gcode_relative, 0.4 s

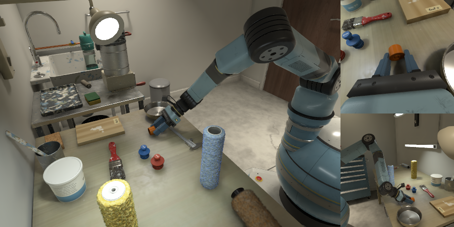R 840 266 23, 65 48 -58, 60 -80 0, 39. Camera 522 1000 605, 27 -81 -53, -95 -30 -2

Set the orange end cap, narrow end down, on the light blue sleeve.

G91 G1 X-13.0 Y12.5 Z56.1 A-12.7 B-8.5 C13.6 S33.6
